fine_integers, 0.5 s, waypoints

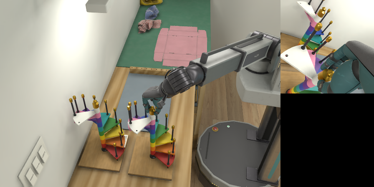R 497 603 1149, 0 0 -100, 92 -39 0, 21, tips 15 28 122, 24 63 123, 6 65 123, -8 28 65, -17 32 57. Base. Camera 290 1380 1966, 23 -71 -67, -96 -27 -4
49707,60322,114913,-26213,-17271,1,2053,1510,2837,12197,2430,6267,12269,574,6513,12327,-820,2820,6473,-1721,3155,5670,0,0,0

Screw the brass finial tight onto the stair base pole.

49460,60459,114713,-12863,-28590,27,3252,1433,2401,12201,2391,7083,12326,573,7122,12288,-858,2869,7110,-1717,3141,6362,9,-21,0
